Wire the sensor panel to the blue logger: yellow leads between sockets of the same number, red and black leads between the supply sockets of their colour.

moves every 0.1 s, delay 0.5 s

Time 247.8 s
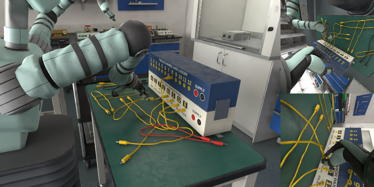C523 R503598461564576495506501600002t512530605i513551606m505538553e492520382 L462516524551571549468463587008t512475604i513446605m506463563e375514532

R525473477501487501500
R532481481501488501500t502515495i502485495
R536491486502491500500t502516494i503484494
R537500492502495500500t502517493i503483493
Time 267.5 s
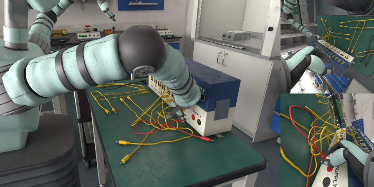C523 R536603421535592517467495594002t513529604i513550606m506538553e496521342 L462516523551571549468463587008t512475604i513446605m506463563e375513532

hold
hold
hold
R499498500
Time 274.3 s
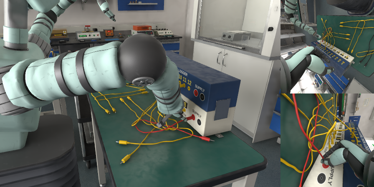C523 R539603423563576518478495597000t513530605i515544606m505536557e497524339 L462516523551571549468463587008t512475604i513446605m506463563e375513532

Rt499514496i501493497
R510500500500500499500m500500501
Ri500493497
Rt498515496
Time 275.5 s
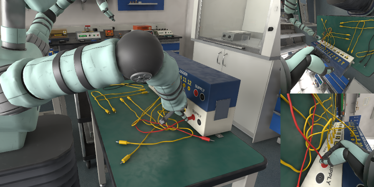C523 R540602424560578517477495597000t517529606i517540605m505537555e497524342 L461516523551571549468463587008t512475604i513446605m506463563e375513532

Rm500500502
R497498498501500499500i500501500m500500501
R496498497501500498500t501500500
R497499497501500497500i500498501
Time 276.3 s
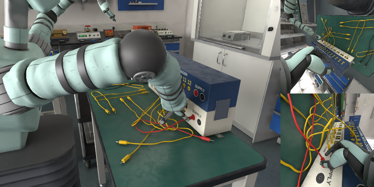C523 R540602424560578518478495597010t512524604i512556605m505537562e497523341 L462516524551571549468463587008t512475604i513446605m506463563e375513532

R496491498
R497492498
R498493499
R498495499
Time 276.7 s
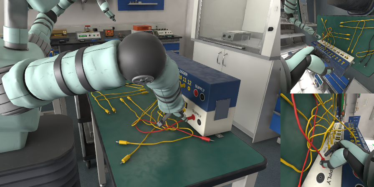C523 R539602423562576518478495597009t513524604i513554605m505537562e497524339 L462516523551571549468463587008t512475604i513446605m506463563e375513532

hold
hold
R502502499
R504504500500500499500
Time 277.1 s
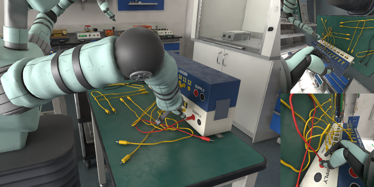C523 R538599422562576519477495597008t513525604i513554605m505537562e496521338 L462516523551571549468463587008t512475604i513446605m506463563e375513532

R504507500
R502508500
R500507500
R500504500
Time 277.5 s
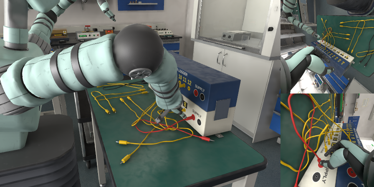C523 R537598422562576519477495597008t513525604i513554605m505537562e495520338 L462516523551571549468463587008t512475604i513446605m506463563e375513532

hold
R499499499
hold
hold
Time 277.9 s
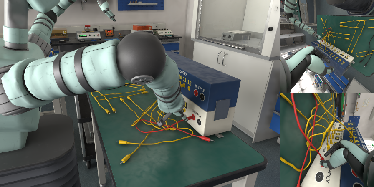C523 R539602423563575519477495597008t513525604i513554605m505537562e496524338 L462516523551571549468463587008t512475604i513446605m506463563e375513532

Rt500502500i500497500
Rt500504500i501495500
Rt500504500
Rt499504500i500495500
Rt499504500i500495500
Rt499504500i500495500
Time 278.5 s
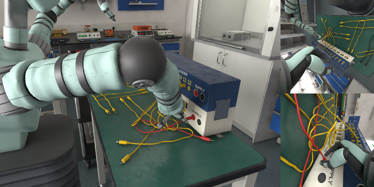C523 R539604423563575519477495597008t513525604i513554605m505537562e497525338 L462516523551571549468463587008t512475604i513446605m506463563e375513532

Rt500504500i501495500
Rt501503499i501496498
Rt501507497i501492496m500500498
Rt501513496i502486495m500500497
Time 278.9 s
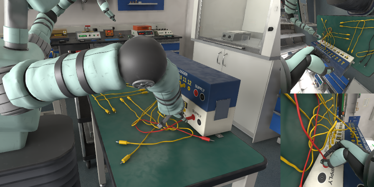C523 R539604423563575519477495597002t513529604i514549605m505537562e497525338 L462516523551571549468463587008t512475604i513446605m506463563e375513532

hold
Rt501509497i502490497m500500497
Rt501508498i501491497
Rt501506498i501493498m500500497
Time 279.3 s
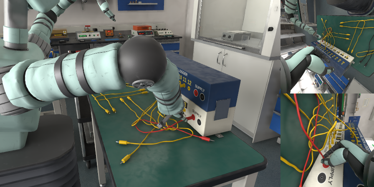C523 R539603423563575519477495597000t512531605i514547606m505537562e497525338 L462516523551571549468463587008t512475604i513446605m506463563e375513532

hold
hold
Rt501507498
R501498500499501502500
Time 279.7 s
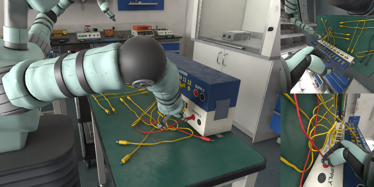C523 R539603423563575519477495597000t512531605i514545606m505537558e497525338 L462516523551571549468463587008t512475604i513446605m506463563e375513532

R502497501499502504500
R504497502t501508498i502492497
R507498502t501509497i502491497
R509498502500500500500t500511497i501491497m500500499
R510499502t500512496i501490496m500500498
Rt500514496i501489496
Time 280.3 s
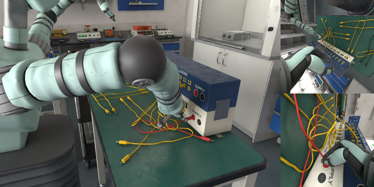C523 R539603423562576518478495597000t512531605i514546606m505537556e497524339 L462516523551571549468463587008t512475604i513446605m506463563e375513532

R507500500t500515495i502488495m500501498
hold
hold
Rm500500499
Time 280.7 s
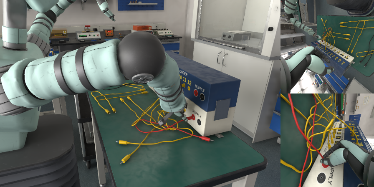C523 R540603424560578517479495598000t514530605i515544606m505537556e497524341 L462516523551571549468463587008t512475604i513446605m506463563e375513532

R505501500
hold
R503501499
R500501498
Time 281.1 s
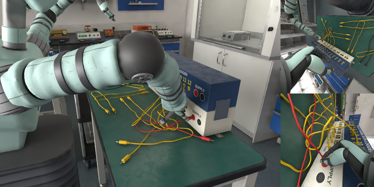C523 R541603424560578517479495598000t515530605i517544606m505538553e497524342 L462516523551571549468463587008t512475604i513446605m506463563e375513532

R498501497
R496500497
hold
hold
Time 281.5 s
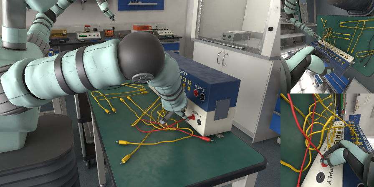C523 R541603424560578517479495598000t515530605i517544606m505538553e497524342 L462516523551571549468463587008t512475604i513446605m506463563e375513532

R498499498
hold
hold
Rt502508497i499492496m500500502
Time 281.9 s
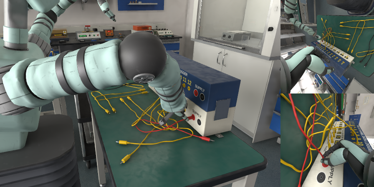C523 R540603424560578517479495598000t513531605i517544606m505538553e497523341 L462516524551571549468463587008t512475604i513446605m506463563e375513532

Rt501500499i497501499m500500505
Rt501494500i497508500m500499509
Rt501493500i498509500m500499507
Rt501494500i498508499
Rt500497500i499503500m500500502
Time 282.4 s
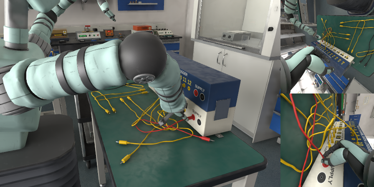C523 R540603424560578517479495598000t512531605i517545606m505538553e497524341 L462516524551571549468463587008t512475604i513446605m506463563e375513532

hold
hold
hold
hold
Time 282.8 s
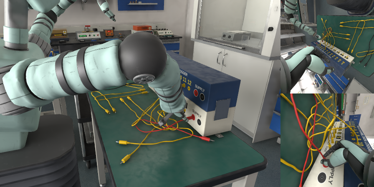C523 R540603423560578517479495598004t513527605i514551606m505537560e497524340 L462516523551571549468463587008t512475604i513446605m506463563e375513532

hold
R499498499
R498495499
R497491498
R497488495499502500500
R499488491498505500500
R503491488497509499500
R506495485496513499500
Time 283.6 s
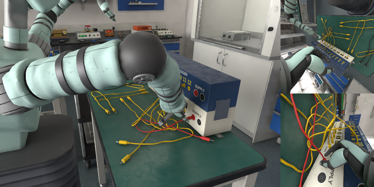C523 R540603423560578517479495598009t513524605i513554606m505537562e497523340 L462516523551571549468463587008t512475604i513446605m506463563e375513532

R509499482496515499500
R511502480495516498500
R511504482495515498500
R510506486496512499500e501500511
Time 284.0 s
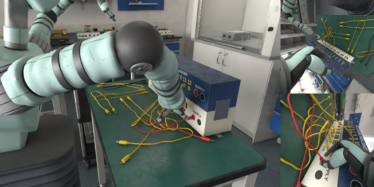C523 R539599421561578514482496598009t513524605i513554606m505537562e495518341 L462516523551571549468463587008t512475604i513446605m506463563e375513532

R508510491498508499500e505509506
R506513495499505500500e507514503
R505513498499502500500e508518499
R504513500e508520495
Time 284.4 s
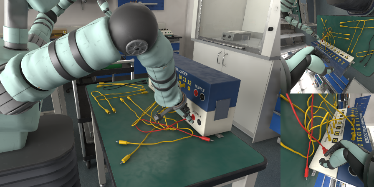C523 R543599413563577495504503600009t513524605i513554606m505537562e493511346 L462516523551571549468463587008t512475604i513446605m506463563e375513532

R503509500e506516496
R501505500e504511498
hold
R500499499
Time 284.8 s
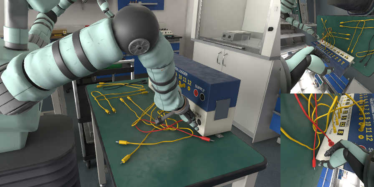C523 R547604409562576484517507598009t513524605i513554606m505537562e494513348 L462516524551571549468463587008t512475604i513446605m506463563e375513532

hold
R499499499
hold
R499501499
